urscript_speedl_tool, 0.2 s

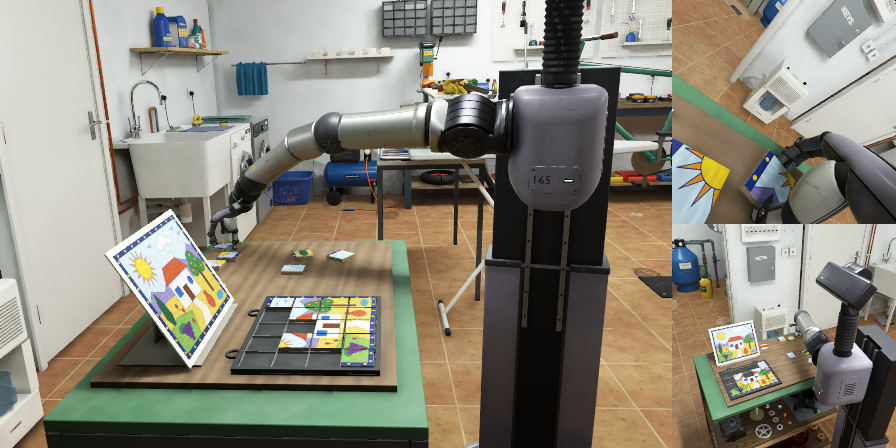R -306 441 1407, 0 100 0, -90 0 44, 46, tips 13 10 105, 20 68 106, 5 68 105, -8 34 53. Base. Camera 1266, -1 27 96, 100 4 0

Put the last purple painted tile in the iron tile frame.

speedl(in_tool([0.001, 0.000, -0.043, 0.00, 0.00, 0.00]), a=5)
rq_move(157)
set_thumb([0.000, 0.000, 0.000])
set_index([0.000, 0.000, 0.000])
set_middle([0.000, 0.000, 0.000])
set_ring([0.000, 0.000, -0.008])
set_base([0.000, 0.000, 0.00])
